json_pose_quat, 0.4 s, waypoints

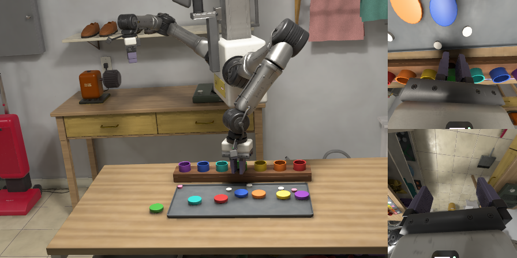R 453 -251 330, 0 0 -100, 0 -100 0, 94. L 175 611 70, 0 0 -100, 85 -52 0, 17. Base. Camera 546 2113 763, -14 -93 -33, -98 18 -8
{"right": {"position": [0.453, -0.251, 0.330], "rotation": [0.000, -1.000, 0.000, 0.000], "gripper": 0.094}, "left": {"position": [0.175, 0.611, 0.070], "rotation": [0.001, -0.873, -0.488, -0.003], "gripper": 0.017}, "base": [0.000, 0.000, 0.000]}

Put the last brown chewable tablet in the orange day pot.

{"left": {"position": [0.075, 0.602, 0.095], "rotation": [0.001, -0.873, -0.488, -0.002], "gripper": 0.013}}
